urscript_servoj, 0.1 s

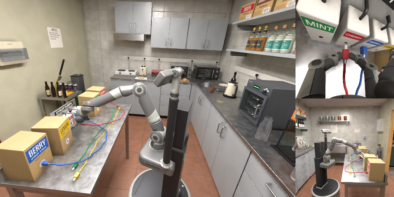R joints 5 23 37 97 -71 46 113, 738 198 75, 68 -6 -73, 33 -86 38, 14, tips 0 -18 174, 30 126 155, 0 20 177, -30 126 155. Torso joints 535. Base. Camera -214 890 736, 37 -85 -37, -91 -41 4
servoj([0.0897, 0.3970, 0.6380, 1.6846, -1.2369, 0.8027, 1.9790])
rq_move(231)
set_thumb([0.000, -0.018, 0.174])
set_index([0.030, 0.126, 0.155])
set_middle([0.000, 0.020, 0.177])
set_ring([-0.030, 0.126, 0.155])
set_torso([0.535])
set_base([0.000, 0.000, 0.0000])

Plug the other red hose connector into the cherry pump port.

servoj([0.0786, 0.4179, 0.6320, 1.6560, -1.2428, 0.8131, 1.9677])
rq_move(255)
set_thumb([0.000, 0.015, 0.156])
set_middle([0.000, -0.034, 0.142])
set_base([0.000, 0.000, 0.0002])
